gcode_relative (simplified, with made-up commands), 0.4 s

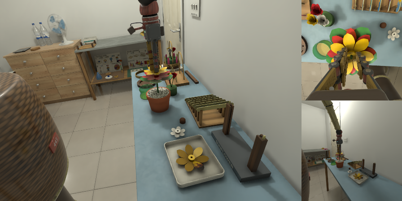R 580 294 222, -1 0 -100, 0 -100 0, 20. Camera 440 -386 489, 12 84 -54, 97 -22 -12

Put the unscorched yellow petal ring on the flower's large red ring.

G91 G1 X-0.2 Y0.5 Z-8.9 A0.0 B0.0 C0.0 S13.7
